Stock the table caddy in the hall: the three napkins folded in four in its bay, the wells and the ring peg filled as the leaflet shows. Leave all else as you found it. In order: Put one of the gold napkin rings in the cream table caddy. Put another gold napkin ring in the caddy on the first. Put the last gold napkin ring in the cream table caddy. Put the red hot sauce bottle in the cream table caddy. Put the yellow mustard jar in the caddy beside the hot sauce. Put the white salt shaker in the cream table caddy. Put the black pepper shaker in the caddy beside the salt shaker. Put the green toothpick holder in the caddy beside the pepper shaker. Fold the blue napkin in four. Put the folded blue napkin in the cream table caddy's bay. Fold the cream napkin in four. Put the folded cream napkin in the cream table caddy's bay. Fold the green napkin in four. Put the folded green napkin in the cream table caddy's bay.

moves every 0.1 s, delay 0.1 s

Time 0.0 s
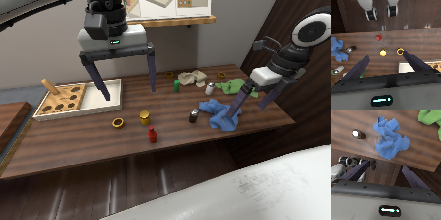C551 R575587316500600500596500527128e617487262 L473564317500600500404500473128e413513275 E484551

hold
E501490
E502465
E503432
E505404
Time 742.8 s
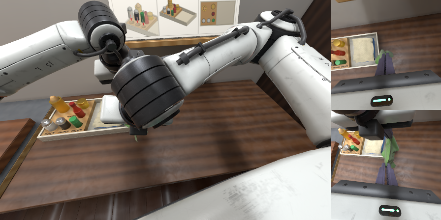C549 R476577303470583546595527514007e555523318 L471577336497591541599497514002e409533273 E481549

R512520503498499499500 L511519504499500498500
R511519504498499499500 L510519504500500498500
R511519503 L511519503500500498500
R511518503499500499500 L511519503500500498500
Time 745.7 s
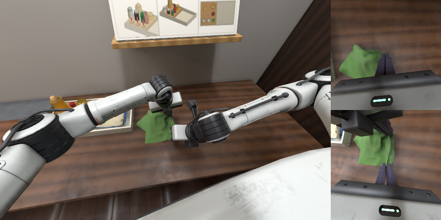C549 R510620312472589537596524513007e600546306 L505620345513593533597481514002e436555278 E481549

L492482498
L488480495500502500500
L485481492500505501500
L481486490500509501500
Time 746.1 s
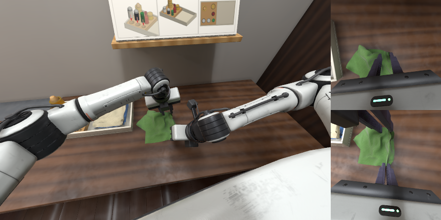C549 R510620312472589537596524513007e600546306 L502613344514593533597481513032e431552278 E481549

L480492489500513501500
L478496488500515502500
L478498487501516502500
L478499487501516502500
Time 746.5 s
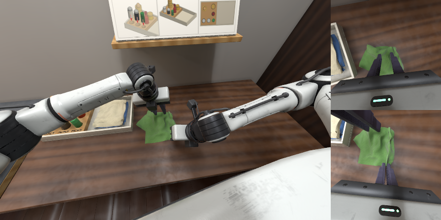C549 R510620312472589537596524513007e600546306 L493608339518593531598483495032e419551275 E481549

L479499487500516502500
L482499488500517502500
L486500488501517502500
L491501489501516502500
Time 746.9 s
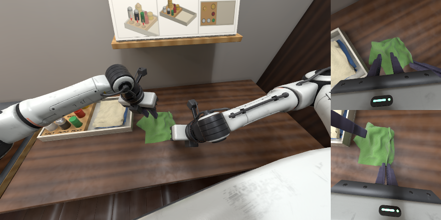C549 R510620312472589537596524513007e600546306 L484608333522594527594486470032e408550271 E481549

L494502490500516502500
L496502490500516502500
L497502490501516502500
L497503491501516502500
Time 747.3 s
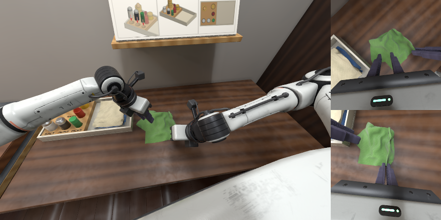C549 R510620312472589537596524513007e600546306 L481608329526594523584490447032e403550268 E481549

L497503491500516502500
L497502490500516502500
L496502490501516502500
L496502490501516502500
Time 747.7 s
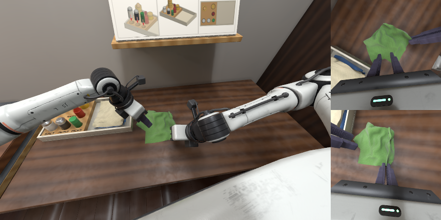C549 R510620312472589537596524513007e600546306 L479609324528594517569493428032e401550266 E481549

L496502490501516502500
L497503490501517502500
L498504490501517502500
L501508489501516502500
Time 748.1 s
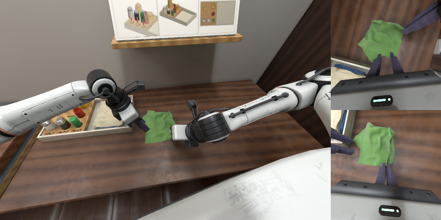C549 R510620312472589537596524513007e600546306 L478610320529595512548496412032e399550265 E481549

L505512488500516502500
L509514488500515502500
L510515489501513502500
L508512491501510501500
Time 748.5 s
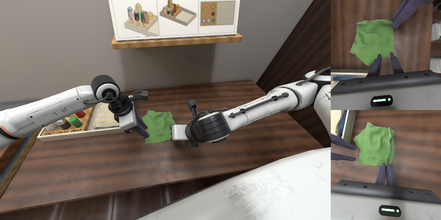C549 R510620312472589537596524513007e600546306 L479615315528596506525498403032e401552266 E481549

L505508494500507501500
hold
L501501499
hold
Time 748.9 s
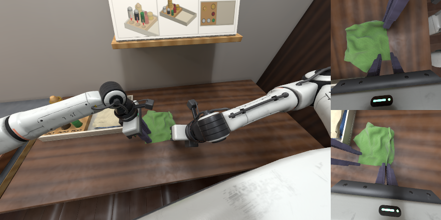C549 R510620312472589537596524513007e600546306 L482619312527596503514499401032e402553266 E481549

hold
L500501501
L498507503
L497513504
L498511502
